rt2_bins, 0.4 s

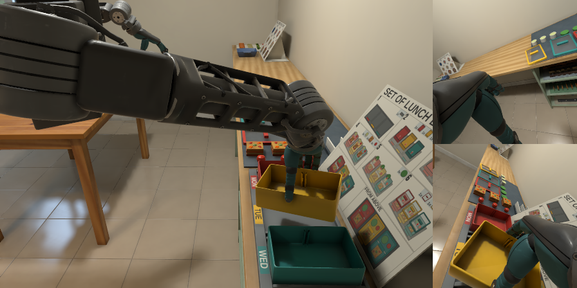R 373 -512 131, 0 0 -100, 83 56 0, 96, tips 15 -17 121, 21 108 123, 4 105 125, -13 105 122. L 380 382 237, 0 0 -100, -100 0 0, 96, tips 15 12 123, 21 -106 124, 4 -106 125, -13 -107 122. Base. Camera -38 -912 495, 43 78 -44, 87 -49 -3

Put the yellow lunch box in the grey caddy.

0 145 140 99 128 127 186 6 128 128 128 128 128 128 128 128 128 128 128 128 128 128 128 128 128 128 0 128 128 128 128 128 128 128 128 128 128 128 128 128 128 128
